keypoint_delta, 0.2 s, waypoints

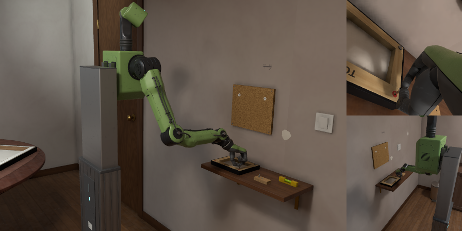R 372 595 1673, 22 96 -16, 90 -13 42, 0, tips 18 37 107, 19 52 108, 7 44 68, -10 42 60. Base. Camera 1517, 0 19 98, 100 -2 0

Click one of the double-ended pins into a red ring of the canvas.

R500505499500501501500501501t500502499i500498498m500500500r500500500 B500500500
